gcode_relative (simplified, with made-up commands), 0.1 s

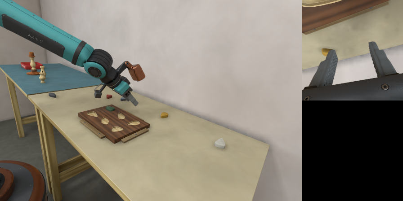R 598 -346 72, 65 -15 -74, 23 97 1, 53. Camera 105 -822 327, 76 56 -34, 62 -78 9

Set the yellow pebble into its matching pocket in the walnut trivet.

G91 G1 X13.5 Y-18.3 Z-1.7 A-0.3 B-0.5 C0.8 S52.7
